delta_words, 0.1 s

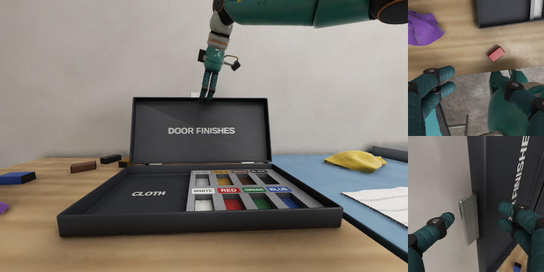R 1 -78 496, -24 82 53, 3 55 -84, 56, tips 0 -37 145, 12 36 147, -12 36 147. L -249 -135 125, 1 100 0, 99 -1 -13, 54, tips 0 36 146, 12 -35 147, -12 -35 147. Base. Camera 191, 0 14 99, 100 0 0

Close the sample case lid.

R right 2 down 16 near 17 tipaway 1 open 1t500500500i500500500m500500500 L right 1 open 1t500500500i500500500m500500500 B500500500
